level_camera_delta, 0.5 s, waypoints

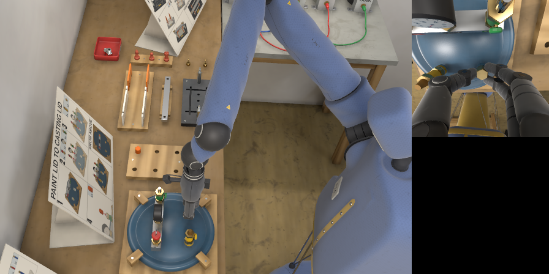R 45 1309 797, 0 100 0, 11 0 99, 12, tips 0 -17 176, 15 18 177, -15 17 177. Base. Camera 1389, 5 77 64, 100 -7 0

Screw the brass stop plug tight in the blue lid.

R498499502500611500488t500526486i500479491m500480492 B500500500
